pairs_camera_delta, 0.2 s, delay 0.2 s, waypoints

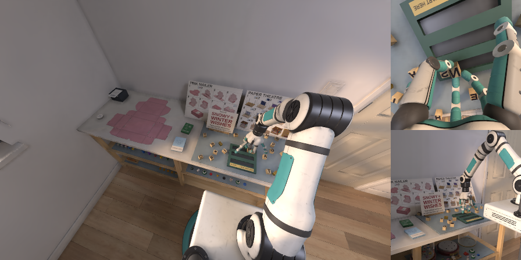R 369 128 889, -4 73 69, -1 -69 73, 26, tips 0 -20 146, 100 -32 139, 11 16 146, -13 18 146, -100 -33 139. Base. Camera 828, 0 -62 -78

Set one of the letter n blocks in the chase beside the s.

position x=+2 y=+2 z=+2 rotation rx=-0.1 ry=+0.4 rz=-0.3 grip=-15 thumb thumb_x=+0 thumb_y=+2 thumb_z=-1 index index_x=+0 index_y=+0 index_z=+0 middle middle_x=-1 middle_y=+0 middle_z=+0 ring ring_x=+3 ring_y=-5 ring_z=-2 little little_x=+1 little_y=+0 little_z=+0 | base forward=+0 left=+0 turn_left=+0.0
